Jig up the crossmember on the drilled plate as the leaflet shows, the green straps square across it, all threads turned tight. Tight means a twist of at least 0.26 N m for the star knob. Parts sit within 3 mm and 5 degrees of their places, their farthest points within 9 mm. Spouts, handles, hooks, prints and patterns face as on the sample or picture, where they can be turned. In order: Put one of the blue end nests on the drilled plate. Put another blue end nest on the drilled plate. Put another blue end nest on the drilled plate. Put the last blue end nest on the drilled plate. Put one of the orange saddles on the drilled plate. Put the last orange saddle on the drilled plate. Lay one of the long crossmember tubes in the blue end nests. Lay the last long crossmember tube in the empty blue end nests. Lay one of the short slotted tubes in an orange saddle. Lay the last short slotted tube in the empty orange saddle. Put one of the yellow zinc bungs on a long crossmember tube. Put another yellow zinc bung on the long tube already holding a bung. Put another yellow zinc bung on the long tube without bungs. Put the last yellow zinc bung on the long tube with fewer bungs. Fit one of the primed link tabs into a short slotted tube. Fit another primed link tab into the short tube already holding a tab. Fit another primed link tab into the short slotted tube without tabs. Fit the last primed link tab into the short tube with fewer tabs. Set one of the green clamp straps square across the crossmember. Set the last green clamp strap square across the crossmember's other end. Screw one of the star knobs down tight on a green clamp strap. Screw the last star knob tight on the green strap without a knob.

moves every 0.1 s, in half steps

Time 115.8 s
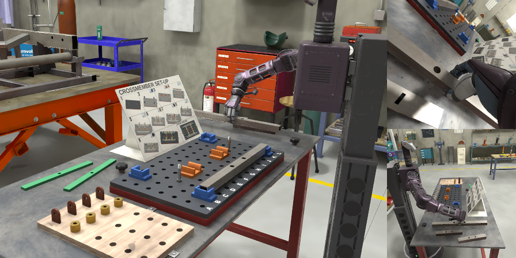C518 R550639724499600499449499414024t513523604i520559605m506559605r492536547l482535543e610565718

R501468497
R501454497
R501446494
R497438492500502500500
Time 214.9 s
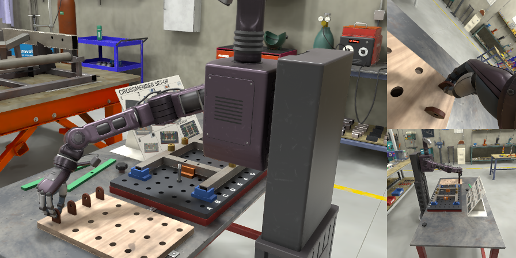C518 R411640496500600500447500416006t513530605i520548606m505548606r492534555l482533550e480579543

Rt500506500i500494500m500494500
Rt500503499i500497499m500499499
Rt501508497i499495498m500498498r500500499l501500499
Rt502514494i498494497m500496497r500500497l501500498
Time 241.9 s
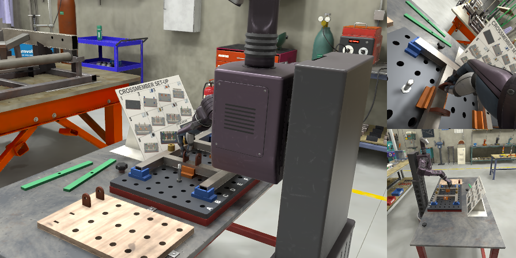C518 R495625573499600500425499566001t512531605i520544606m505546605r491536547l482535542e576559572

hold
hold
hold
hold
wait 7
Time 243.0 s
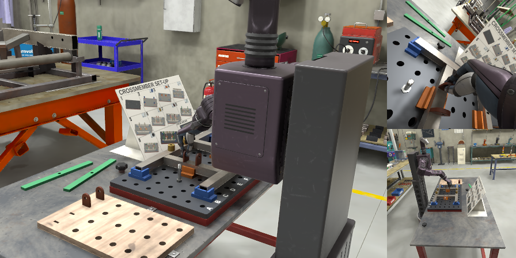C518 R495625573499600500425499566001t512531605i520544606m505546605r491536547l482535542e576559572

Rt504518494i499495498
Rt503512496i500497499m500497498
Rt501503500i500499500m500499500
Rt500498500i500502501m500501500
Rt500496500i499504501m500504500
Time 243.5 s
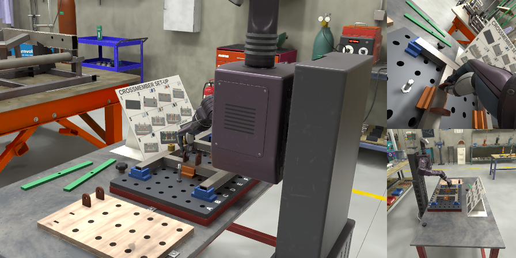C518 R495625573499600500425499566004t511530606i520545606m505547605r491536547l482535542e576559572

Rt500494499i499507500m500507500r500500501l500500501
Rt501495499i499511499m500507500r500499504l500499503
R499500498t501498499i500509499m500502500r500499503l501498503
Ri501506499r500498505l500499503
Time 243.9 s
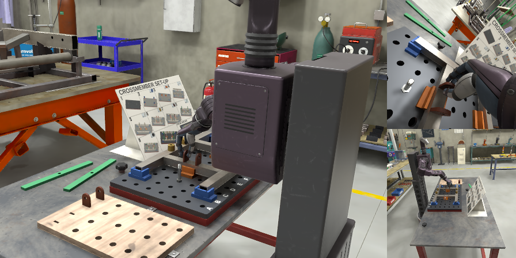C518 R495625573499600500425500566016t512525604i519554606m505553605r491535550l482533545e576559572

R499492498i501501499m501500500r500500503
R499472498r500501503l500500501
R488456500500498500500r500500502l501500501
R457454506500492500500l501500501e476490510
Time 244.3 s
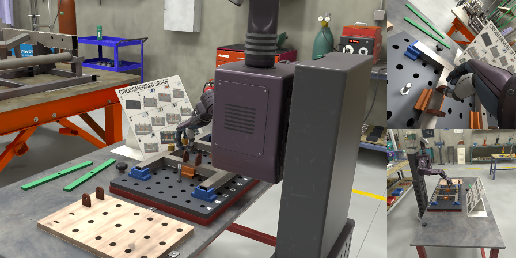C518 R494620574499600500424500565016t512526604i520554605m506554605r491535554l482533547e577558572

R421462514500486500500l500500501e441496518
R394476519500480500500r500500501l500500501e417504521
R384490518500478500500r500500501l500500501e403506518
R382498519500478500500l500500501e400504513
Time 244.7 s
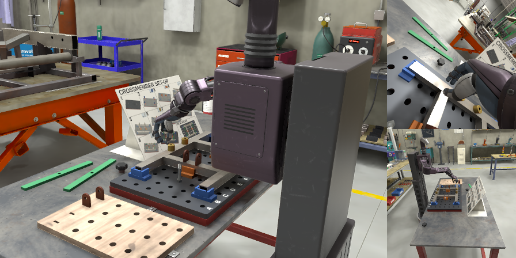C518 R474616577500600499416500554016t512526604i520554605m506554605r491535555l482533548e562558576

R382498519503478501500r500499501l500500501
R382498519503476501500l501500501
R383498512501474502500
R383498505501470502500l501500501
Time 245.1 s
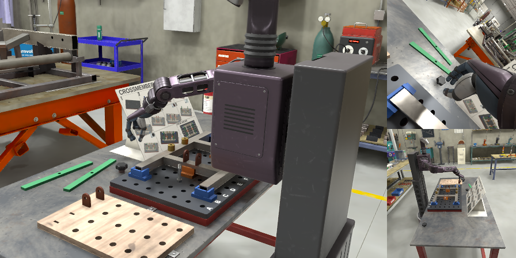C518 R454616581500600500409500541016t512526604i520554605m506554605r491534556l482533549e541559576

R390498493501466502500
R405500479501462502500
R424500465501460502500
R446500451501460502500
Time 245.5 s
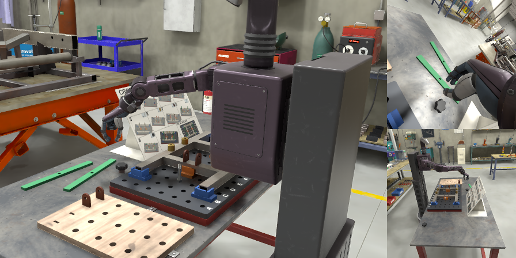C518 R433616577500600500401500514016t512526604i520554605m506554605r491534556l482533550e523561571

R464498442501460502500
R478498434501458502500e476502489
R489498429501458502500
R494498426500460500500
